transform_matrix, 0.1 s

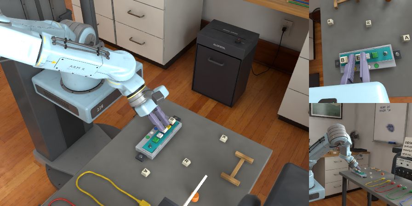R 486 -100 870, 71 1 -70, 0 -100 -1, 13. Camera 820 -597 1529, -42 59 -69, 81 58 0
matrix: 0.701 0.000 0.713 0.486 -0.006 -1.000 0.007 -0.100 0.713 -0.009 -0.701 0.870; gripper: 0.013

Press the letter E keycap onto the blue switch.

matrix: 0.708 -0.002 0.706 0.486 -0.007 -1.000 0.005 -0.100 0.706 -0.009 -0.708 0.861; gripper: 0.007
